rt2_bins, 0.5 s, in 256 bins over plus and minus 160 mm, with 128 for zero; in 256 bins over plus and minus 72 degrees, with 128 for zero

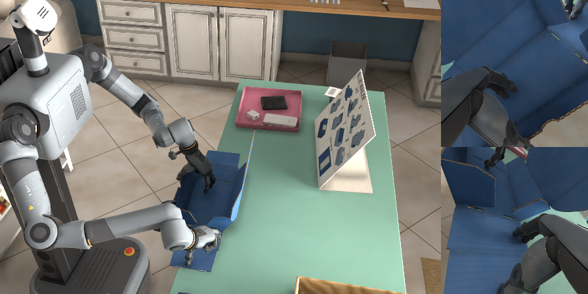R 607 -200 796, 0 5 -100, 48 88 4, 96, tips 17 -11 122, 29 105 124, 6 106 125, -13 41 67. L 506 52 832, -34 -4 -94, -94 -5 34, 87, tips 16 6 123, 28 -98 124, 6 -98 125, -13 -41 66. Base. Camera 913 -1076 1985, -20 74 -64, 97 25 -2

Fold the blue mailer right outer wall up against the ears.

0 128 128 128 128 128 128 30 128 128 128 128 128 128 128 128 128 128 128 128 136 128 104 128 134 128 33 128 127 128 128 128 128 128 128 128 128 128 128 128 128 128
